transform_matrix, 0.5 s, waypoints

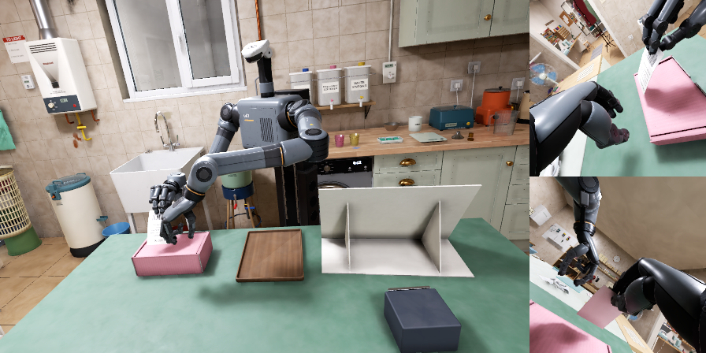R 673 26 192, 65 51 -56, 43 35 83, 0, tips 17 42 122, 24 54 124, 6 55 124, -14 43 56. L 700 182 162, -1 0 -100, -83 56 1, 32, tips 17 -22 123, 26 -71 124, 6 -71 125, -13 -40 67. Base. Camera 1075 919 614, -67 -65 -35, -66 74 -10
right matrix: -0.621 0.432 0.654 0.673 0.784 0.352 0.512 0.026 -0.009 0.830 -0.557 0.192; gripper: 0.000; thumb: 0.017 0.042 0.122; index: 0.024 0.054 0.124; middle: 0.006 0.055 0.124; ring: -0.014 0.043 0.056
left matrix: -0.558 -0.829 -0.011 0.700 -0.830 0.558 0.005 0.182 0.002 0.012 -1.000 0.162; gripper: 0.032; thumb: 0.017 -0.022 0.123; index: 0.026 -0.071 0.124; middle: 0.006 -0.071 0.125; ring: -0.013 -0.040 0.067
base: 0.000 0.000 0.000

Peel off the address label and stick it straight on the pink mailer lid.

right matrix: -0.620 0.319 0.717 0.669 0.784 0.271 0.558 0.038 -0.016 0.908 -0.418 0.151; thumb: 0.018 0.049 0.119; index: 0.023 0.049 0.122; middle: 0.006 0.051 0.122; ring: -0.013 0.043 0.056
left matrix: -0.558 -0.830 -0.011 0.700 -0.830 0.558 0.005 0.182 0.002 0.012 -1.000 0.163; gripper: 0.033
